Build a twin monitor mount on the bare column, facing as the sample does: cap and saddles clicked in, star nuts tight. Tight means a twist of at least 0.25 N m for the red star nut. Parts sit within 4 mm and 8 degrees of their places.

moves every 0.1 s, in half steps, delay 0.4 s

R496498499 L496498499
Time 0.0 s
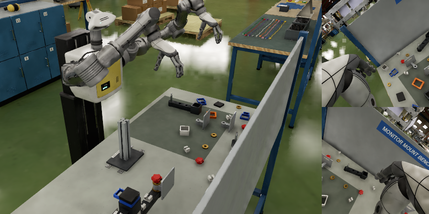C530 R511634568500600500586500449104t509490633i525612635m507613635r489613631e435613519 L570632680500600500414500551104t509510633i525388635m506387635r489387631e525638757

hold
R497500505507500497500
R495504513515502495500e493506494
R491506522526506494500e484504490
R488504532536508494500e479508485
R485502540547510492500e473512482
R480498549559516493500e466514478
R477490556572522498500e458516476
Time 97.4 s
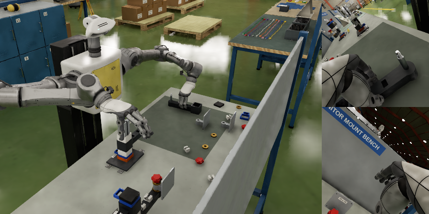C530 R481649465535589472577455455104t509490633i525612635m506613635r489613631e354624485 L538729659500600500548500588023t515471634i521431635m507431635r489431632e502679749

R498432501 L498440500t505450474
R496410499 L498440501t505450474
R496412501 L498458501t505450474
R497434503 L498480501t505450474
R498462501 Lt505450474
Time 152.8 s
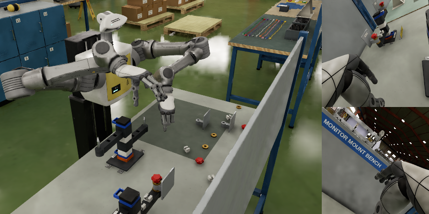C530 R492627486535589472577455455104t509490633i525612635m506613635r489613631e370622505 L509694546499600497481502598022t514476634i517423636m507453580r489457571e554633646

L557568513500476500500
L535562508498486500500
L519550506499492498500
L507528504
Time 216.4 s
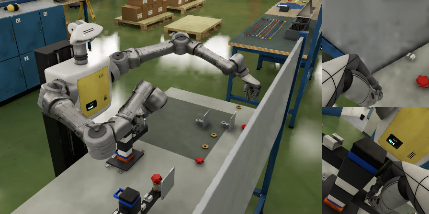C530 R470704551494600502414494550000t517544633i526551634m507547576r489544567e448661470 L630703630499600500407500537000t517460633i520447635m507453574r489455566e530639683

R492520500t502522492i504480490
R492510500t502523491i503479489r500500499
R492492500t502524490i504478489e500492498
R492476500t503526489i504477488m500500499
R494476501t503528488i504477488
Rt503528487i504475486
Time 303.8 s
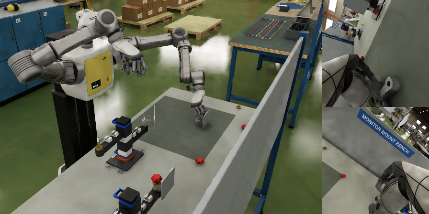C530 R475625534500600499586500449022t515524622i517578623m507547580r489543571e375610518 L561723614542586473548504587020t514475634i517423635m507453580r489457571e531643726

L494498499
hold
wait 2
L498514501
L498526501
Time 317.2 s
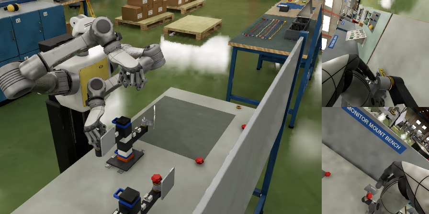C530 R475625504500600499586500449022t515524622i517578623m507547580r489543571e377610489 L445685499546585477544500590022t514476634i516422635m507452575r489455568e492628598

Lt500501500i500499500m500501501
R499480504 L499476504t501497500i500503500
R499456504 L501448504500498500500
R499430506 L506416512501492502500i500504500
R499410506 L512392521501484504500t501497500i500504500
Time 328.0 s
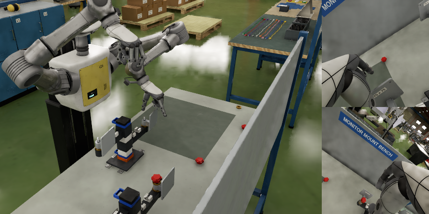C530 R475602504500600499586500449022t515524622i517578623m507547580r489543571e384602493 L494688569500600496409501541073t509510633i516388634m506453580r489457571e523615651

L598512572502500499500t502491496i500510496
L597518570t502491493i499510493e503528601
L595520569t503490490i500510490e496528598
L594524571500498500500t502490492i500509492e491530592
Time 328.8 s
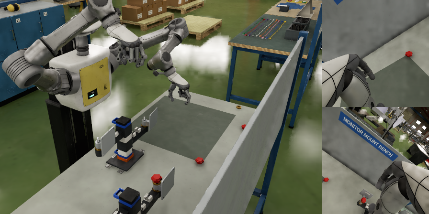C530 R476602504500600499586500449022t515524622i517578623m507547580r489543571e384602493 L529687594499600497409500542035t513485627i516414628m506453580r489457571e527620692

L593532567t500500498i500501499m500500501r500500501
L593532569t501497498
L593534569t501496499
L593534567500498498500
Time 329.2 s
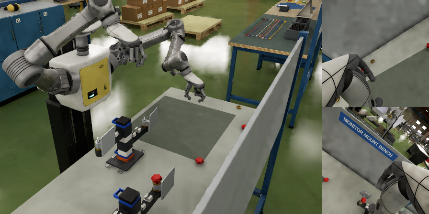C530 R476602504500600499586500449022t515524622i517578623m507547580r489543571e384602493 L553694611499600498409500541028t514481625i517420624m507453580r489457571e522627712

L591534566e498512510
L592536564t500494499i501508498m500500499r500500499
L592536564500498498500t501485496i503517494m500500496r500500497
L589540566t500498500i500501500m500500499r500500499
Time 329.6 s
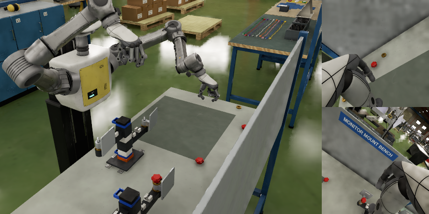C530 R476602504500600499586500449022t515524622i517578623m507547580r489543571e384602493 L571701624499600498409500541025t515479623i517422624m507453581r489457572e520630719

L590540564t499505501i498492502m500500501r500500501
L590542562500500498500i498489503
L588542562e525528465
L580542555502498499500e526530459
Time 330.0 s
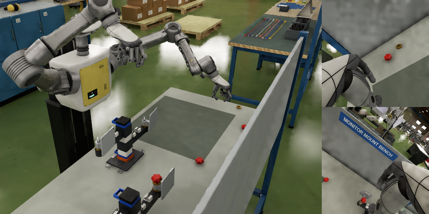C530 R476602504500600499586500449022t515524622i517578623m507547580r489543571e384602493 L592710639499600499408499540013t516471621i518430621m507453579r489457571e520634721

L571538547e527534455
L553536535e519532461
L536530523
L516516510
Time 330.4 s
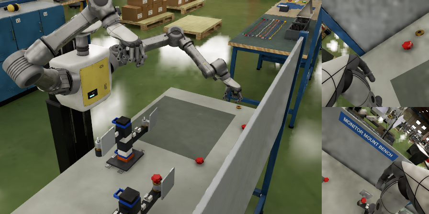C530 R476602505500600499586500449022t515524622i517578623m507547580r489543571e384602493 L612720654498600499408499540022t515476622i517422623m507453580r489457571e523639717

L502504499
hold
hold
hold
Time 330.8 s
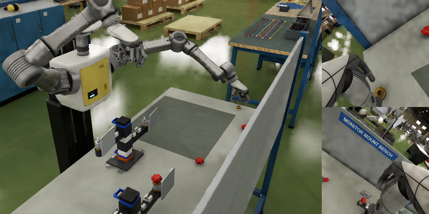C530 R476602505500600499586500449022t515524622i517578623m507547580r489543571e384602493 L625729663499600500408499539022t515476622i517422623m507453580r489457572e528646710

hold
hold
L495496495
hold
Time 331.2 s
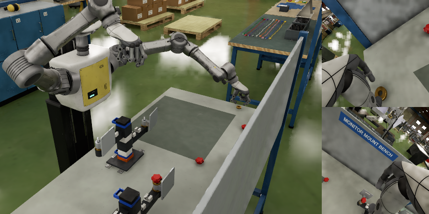C530 R476602505500600499586500449022t515524622i517578623m507547580r489543571e384602493 L626729663499600500408499539022t515476622i517422623m507453580r489457572e528646709

hold
hold
L497508503500500498500
L494518507
L495524505
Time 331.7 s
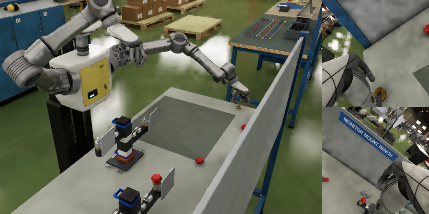C530 R476602505500600499586500449022t515524622i517578623m507547580r489543571e384602493 L625729662499600500408499539022t515476622i517422623m507453580r489457572e528646709

L498524501
L498520500
L496514499
hold
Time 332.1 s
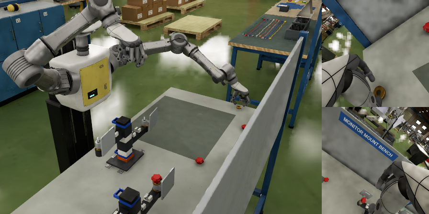C530 R476602505500600499586500449022t515524622i517578623m507547580r489543571e384602493 L625731663500600500408500539022t515476622i517422623m507453580r489457572e528647710

L496506501500500500500
Li500500501
hold
Lt500499501
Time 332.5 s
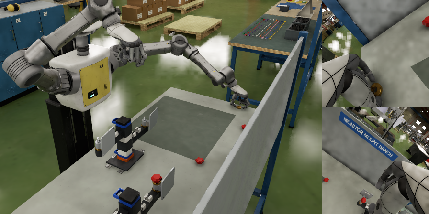C530 R476602505500600499586500449022t515524622i517578623m507547580r489543571e384602493 L625735663500600500408500539022t515476622i517423623m507453580r489457572e528650709

Lt500496501i500504501
hold
Lt501495500
Lt501495500i501504500
Lt501495500i501504500
Lt500501500i500500501
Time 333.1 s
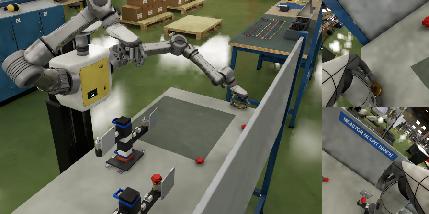C530 R476602504500600499586500449022t515524622i517578623m507547580r489543571e384602493 L625735663501600500408501539021t515476622i517423623m507453580r489457572e528650709

Lt501485496i502515495m500500499r500500498
Lt503469487i505529484m500500496r500500497
Lt505459479i508537475r500500497
Lt505459479m500500497r500500497
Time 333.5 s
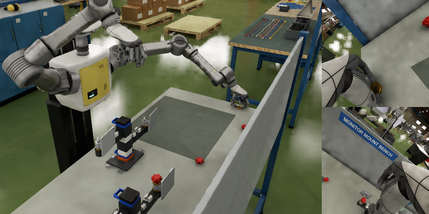C530 R476602504500600499586500449022t515524622i517578623m507547580r489543571e384602493 L625735663501600500408501539015t516471622i518426623m507453580r489457572e528650709

Lt505459478i506538474m500500497r500500497
Lt505460478m500500497r500500497
L498504500t505461479i508541473m500500497r500500497
Lt505462479m500500497r500499497
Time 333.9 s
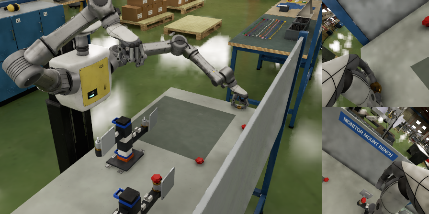C530 R476602505500600499586500449022t515524622i517578623m507547580r489543571e384602493 L625735663501600500408501539012t517469622i520428622m507453577r489457569e528650709

L498502501t505463479m500500497r500499497
L498500501t505463479m500500497r500499497
Lt504463479i509543472m500499497r500499498
Lt504463479
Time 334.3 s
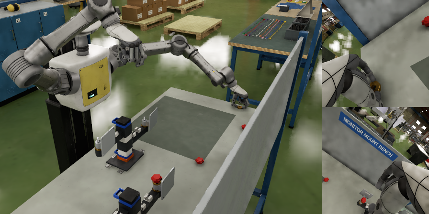C530 R476602504500600499586500449022t515524622i517578623m507547580r489543571e384602493 L625735663501600500408501539010t517465622i518424623m507453573r489457564e528650709

Lt504464479r500498499
Lt504464479m500499499
Lt504464479
Lt504464479
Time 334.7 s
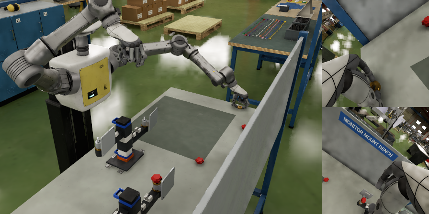C530 R476602504500600499586500449022t515524622i517578623m507547580r489543571e384602493 L625735663500600500408500539010t517465622i518424622m507452569r489455561e528650709

L494498499t504464479
L478482489500506500500t504464479
L458462476500514500500t504465479
L433446462500520500500t504465479
L413438451500528500500t504465479e477452536
L404440445500532500500t504465479e476454533
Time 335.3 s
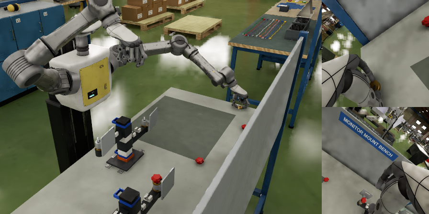C530 R476602505500600499586500449022t515524622i517578623m507547580r489543571e384602493 L624735662500600500408500540011t517464622i518423623m507451567r489453560e528649711

L402444442500532502500t504465479e477460528
L402448442500532502500t504465479
L403448441500532502500t504465479
L401450440498534501500t504465479
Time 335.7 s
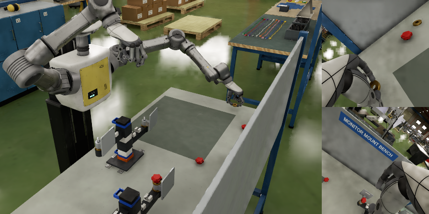C530 R476602505500600499586500449022t515524622i517578623m507547580r489543571e384602493 L610724654501600500416501555010t517464622i518423623m507451567r489453560e522639719

L399452442500534502500t504465479
L399452442500534502500t504465479
L399454440500534502500t504465479e495474495
L401456440500534502500t504465479
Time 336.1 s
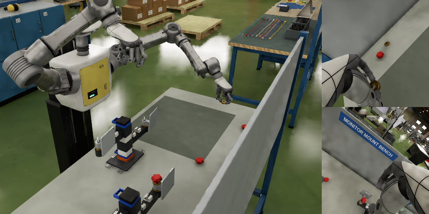C530 R476602505500600499586500449022t515524622i517578623m507547580r489543571e384602493 L589713641502600500432501573010t517464622i518423623m507451567r489453560e517633725

L399456440500534502500t504465479
L399458440500534502500t503465479
L399460440500534502500t503465479
L397462439500534502500t503465479e512478468
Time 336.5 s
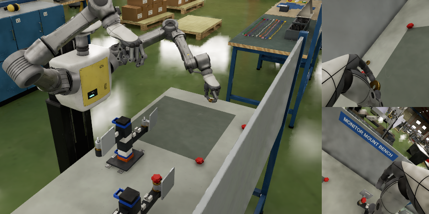C530 R476602505500600499586500449022t515524622i517578623m507547580r489543571e384602493 L568703628502600500453501588010t517464622i518423623m507451567r489453560e515628726

L397464439500534502500t503465479e513474462
L397466439500534502500t503465479
L397468439500534502500t503465479
L395472439500534502500t503465479
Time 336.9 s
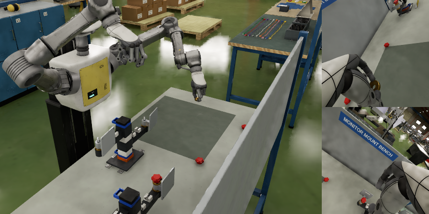C530 R476602505500600499586500449022t515524622i517578623m507547580r489543571e384602493 L549696617501600499473501596010t517464622i518423623m507451567r489453560e516625724

L395474439500536502500t503465479
L395478439500536502500t503465479e521480427
L396484437500536502500t503465479e521480417
L396494437500534502500t503465479e523490411
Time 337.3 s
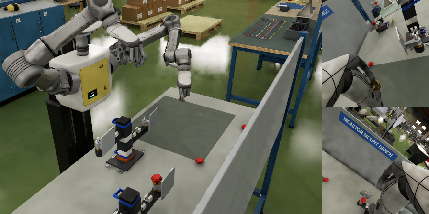C530 R476602504500600499586500449022t515524622i517578623m507547580r489543571e384602493 L525688602501600499501501600010t517464622i518423623m507451567r489453560e520620712

L397506439498534501500t503465479e520496406
L409524448498530501500t503465479
L426538458498524501500t503465479
L451548474498516501500t503465479
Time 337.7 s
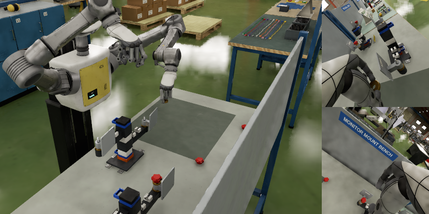C530 R476602504500600499586500449022t515524622i517578623m507547580r489543571e384602493 L502684588500600499527501596010t517464622i518423623m507451567r489453560e525616695

L476548488500508502500t503465479
L490530498t503465479
Lt503465479
L499500504498500500500t503465479
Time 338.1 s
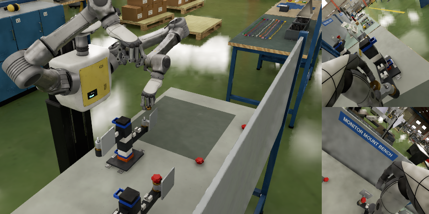C530 R475602504500600499586500449022t515524622i517578623m507547580r489543571e384602493 L484691577500600499547501588010t517464622i518423623m507451567r489453560e528619678

Lt503465479
Lt503465479
Lt503465479
Lt503465479
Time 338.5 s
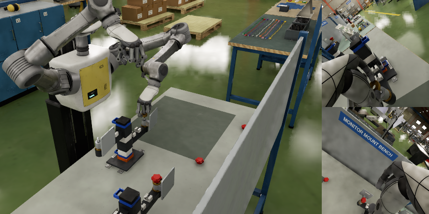C530 R476602504500600499586500449022t515524622i517578623m507547580r489543571e384602493 L482696576499600499548501587010t517464622i518423623m507451567r489453560e529622676

Lt503465479
L501500504t503465479
Lt503465479
L499498504t502465479
Lt502465479
Lt502465479
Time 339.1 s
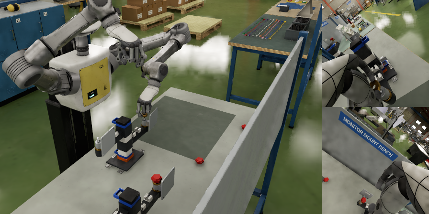C530 R476602504500600499586500449022t515524622i517578623m507547580r489543571e384602493 L483696576499600499548502587010t517464622i518423623m507451567r489453560e529622676

L498500501t502465479
L498500501502500500500t502465479
L498500501504500501500t502465479
Lt502465479
Lt502465479
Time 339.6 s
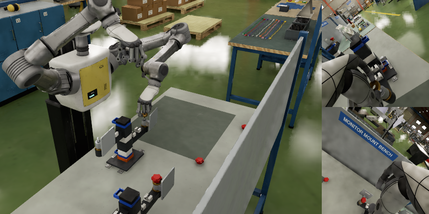C530 R476602504500600499586500449022t515524622i517578623m507547580r489543571e384602493 L483696576499600498548502587010t517464622i518423623m507451567r489453560e529622676

Lt502465479
Lt502465479
Lt502465479i509545471
Lt502465479
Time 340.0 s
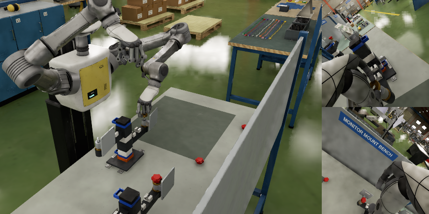C530 R476602504500600499586500449022t515524622i517578623m507547580r489543571e384602493 L483697576499600500548500587010t517464622i518423623m507451567r489453560e529622675

L500502502t502465479
L500506502t502465479
L498510501t502465479
L498512501t502465479
L498514501t502465479
L500516502t502465479
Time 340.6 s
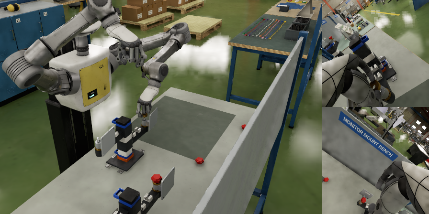C530 R476602504500600499586500449022t515524622i517578623m507547580r489543571e384602493 L483697576499600500548500587010t517464622i518423623m507451567r489453560e530622675

L499516504t502465479
L499512504t502465479e501506494
L498508501t502465479e501504494
L498502501t502465479e501504496
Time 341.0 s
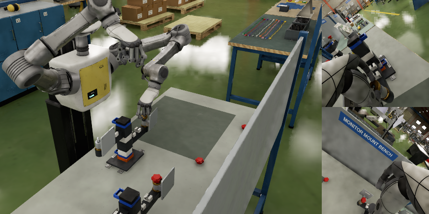C530 R476602504500600499586500449022t515524622i517578623m507547580r489543571e384602493 L483700576499600500548500587010t517464622i518423623m507451567r489453560e530625675

Lt502465479
Lt502465479
Lt502465479
Lt500479490i504528488
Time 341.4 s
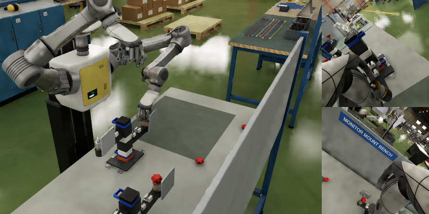C530 R476602504500600499586500449022t515524622i517578623m507547580r489543571e384602493 L483703576499600500549500587010t517464622i518423623m507451567r489453560e531626674

Lt500498499i500503499
Lt500501500i501499500
Li501498500
Lt500501500i500498500
Lt500501500
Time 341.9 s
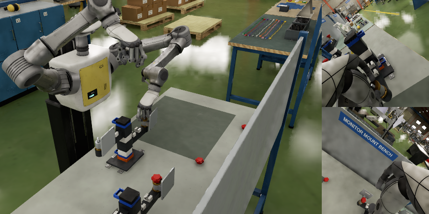C530 R476602504500600499586500449022t515524622i517578623m507547580r489543571e384602493 L483703576499600500549500587011t517464622i517423623m507451567r489453560e531626674

Lt500504500i500496502
hold
Lt500504500i500498501m500501503r500501502
Lt499506500i499500499m500502507r500501505
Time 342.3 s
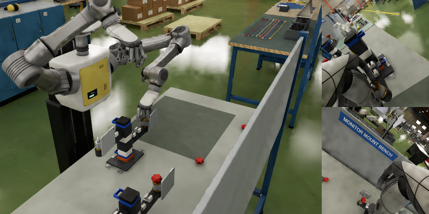C530 R476602504500600499586500449022t515524622i517578623m507547580r489543571e384602493 L483703576499600500548500587013t517465622i518421623m507451567r489453560e531626674

Lt499507500i499501499m500502508r500501506
Li499501499m500501508r500501506
Li500502500r500501505
Li500502500m500499504r500502504
